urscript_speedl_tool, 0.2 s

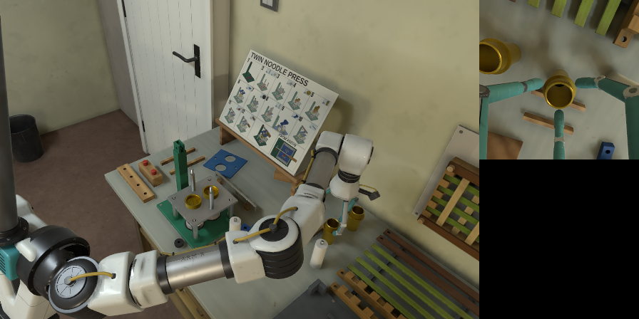R 325 847 713, 0 100 1, -86 0 -50, 53, tips 0 -33 199, 29 17 200, -28 16 200. Base. Camera 929, 3 64 77, 100 -4 0

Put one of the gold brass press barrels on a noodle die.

speedl(in_tool([0.000, 0.000, 0.000, 0.00, 0.00, 0.00]), a=5)
rq_move(188)
set_thumb([0.000, 0.024, 0.002])
set_index([-0.026, -0.016, 0.000])
set_middle([0.026, -0.016, 0.000])
set_base([0.000, 0.000, 0.00])
